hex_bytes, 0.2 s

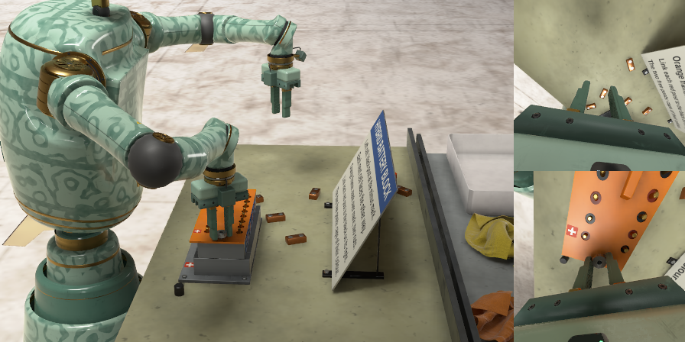R -90 766 1536, -1 100 0, 89 0 46, 24. L 52 661 2037, 0 100 0, 59 0 -81, 35. Base. Camera 875, -1 38 93, 100 2 0

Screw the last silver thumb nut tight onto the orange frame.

8008007F3800800798A57800800800800800800AF7800800800
